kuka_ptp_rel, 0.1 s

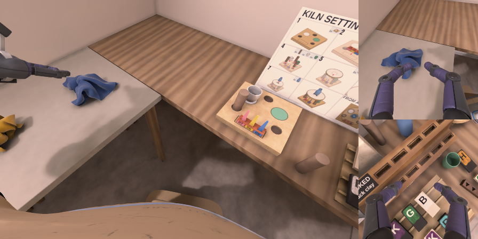R joints 141 78 -138 68 -82 -18 -120, 312 -760 120, 8 -47 -88, -97 -24 5, 70, tips 0 -44 146, 0 43 146. L joints 141 100 -110 135 -73 -7 -154, 392 431 191, 73 -13 -67, -17 -98 0, 25, tips 0 21 146, 0 -21 146. Torso joints 441. Base. Camera 95 12 478, 55 10 -83, 18 -98 0

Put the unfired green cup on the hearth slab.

R: PTP_REL {A1 0.10, A2 2.09, A3 1.06, A4 -3.22, A5 2.02, A6 -1.72, A7 -4.24}
R: GRIP(70.6)
L: PTP_REL {A1 0.04, A2 -0.07, A3 0.06, A4 -0.04, A5 -0.06, A6 0.07, A7 0.05}
L: GRIP(25.5)
